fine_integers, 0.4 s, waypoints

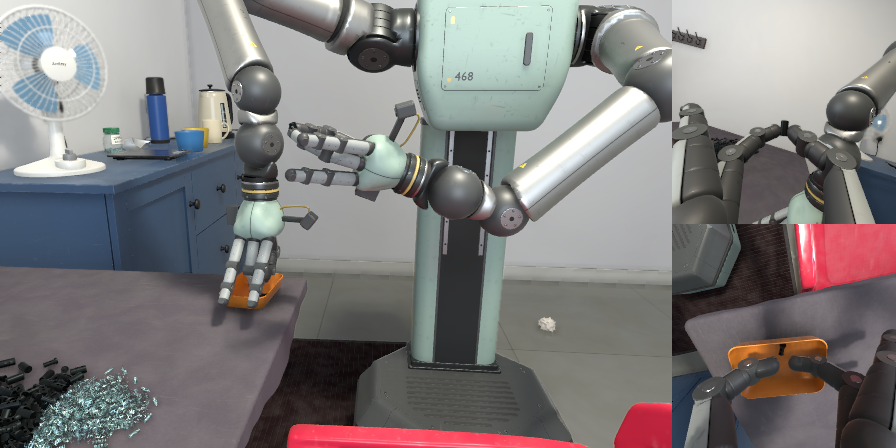R 411 -407 28, 4 -1 -100, 99 -11 4, 9, tips 0 -14 128, 23 102 129, 0 12 131, -23 101 131. L 499 -322 284, 17 -92 36, -97 -10 21, 6, tips 0 13 145, 23 -93 137, 0 -11 146, -23 -94 136. Camera 1146 -212 334, -96 -9 -26, -10 100 0
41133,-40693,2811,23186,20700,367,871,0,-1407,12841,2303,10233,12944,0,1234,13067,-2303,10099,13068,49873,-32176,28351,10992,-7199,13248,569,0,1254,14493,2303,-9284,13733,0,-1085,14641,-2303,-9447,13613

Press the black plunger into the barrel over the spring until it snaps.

41068,-40249,1535,23131,20831,471,895,0,-1407,12862,2303,10261,12962,0,1157,13053,-2303,10323,12849,49860,-32192,28353,10993,-7204,13249,0,0,955,14380,2303,-9534,13534,0,-659,14514,-2303,-9487,13570
